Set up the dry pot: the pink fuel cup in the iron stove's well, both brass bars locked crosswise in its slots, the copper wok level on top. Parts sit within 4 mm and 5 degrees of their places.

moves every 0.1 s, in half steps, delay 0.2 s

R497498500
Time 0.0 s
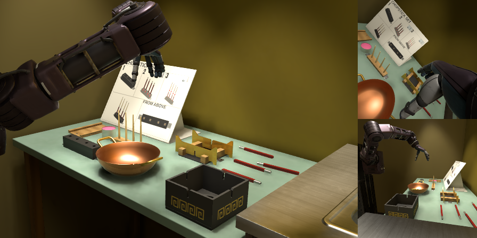C516 R475553537500600500550500586081t513490603i518589604m503590605r489590602l476588586e483513452

hold
Ri501500500r500491501l500498501
Rm501500500r500464495l502480506
Ri502500500m502500500r502446473l505455497
Rr502457456l506448473
Rr502480463l503468461
Rl502489471
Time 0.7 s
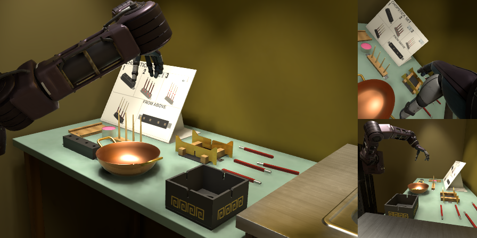C516 R475553537500600500550500586081t513490603i519589604m504590605r489553596l478566591e483513452

Rl500500486
Rr500500496l501500495
Rr500501497l500501497 B503503500
Rr500501497 B511509502
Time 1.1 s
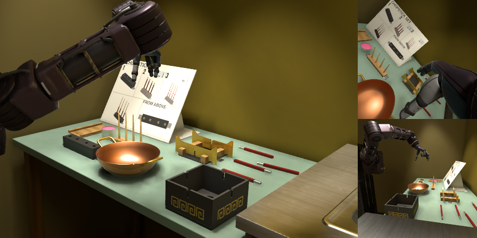C516 R475553537500600500550500586081t513489603i520589604m505590605r491533559l482532554e483513452

B522518503
Rr500500499 B533527505
R498504510 B541534506
B546539507
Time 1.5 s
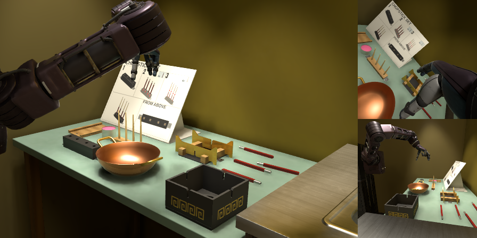C516 R474552542500600501550499587081t513489603i520589604m505590605r491534556l482533550e482513458

B548540507
B547540506
B544536506
B537531505
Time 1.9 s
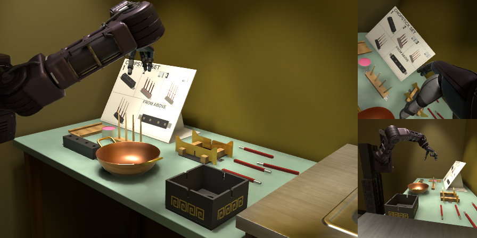C516 R468553569500600500548500588081t513489603i520589604m505590605r492534556l482533550e477513483

B528523504
B517515502
hold
hold
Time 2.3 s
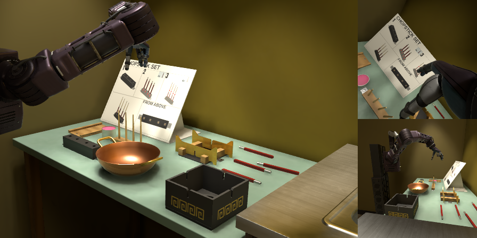C516 R463553591500600500547500588081t513489603i520589604m505590605r492534556l482533550e473513505

hold
hold
hold
hold
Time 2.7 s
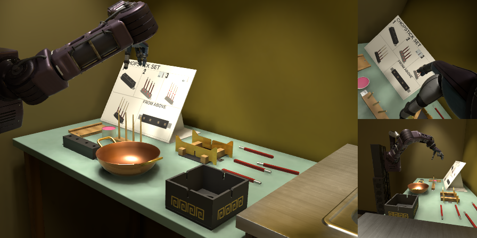C516 R462552592500600501547500588081t513489603i520589604m505590605r492534556l482533550e473513507

hold
hold
R490512503500502500500t500505501i500492501m500495500
R483528510500504500500
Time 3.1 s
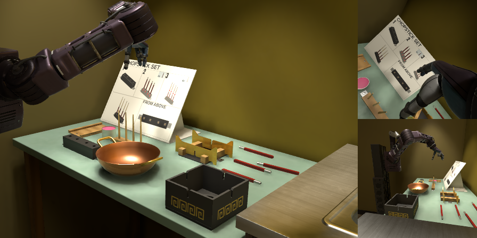C516 R462553593500600500547500588081t513489603i520589604m505590605r492534556l482533550e473513507

R468556519500508500500m500495500
R458578526500510500500t500505500m500495500
R449596531500512500500t500506501i500498500m500498500l500500499
R446602535500514500500t500516502i500493501m500493500r500500498l500500498e483514572
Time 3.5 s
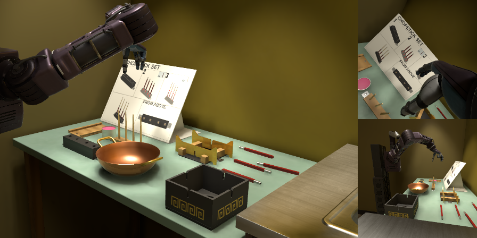C516 R459558594500600500549500587076t513494604i520581605m505585605r492534556l482533550e473514510

R445604533500514500500t500501500i501500500m500498500r500499500l501500500
R445604533500514500500t500497499i500502500
R445604533501514498500r500500501
R446604535501514498500m500501500
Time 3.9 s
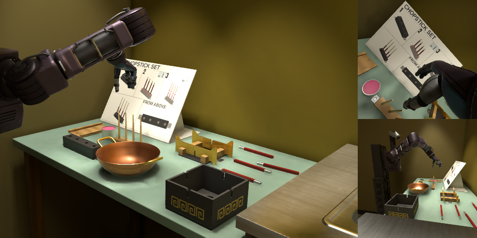C516 R450577601500600500557500582060t513505606i520577606m505579605r492534555l482533549e470517523

R446600532500514500500e464550583
R450594530500512500500e460550575
R460570523502510501500e468540556
R474548515503506500500
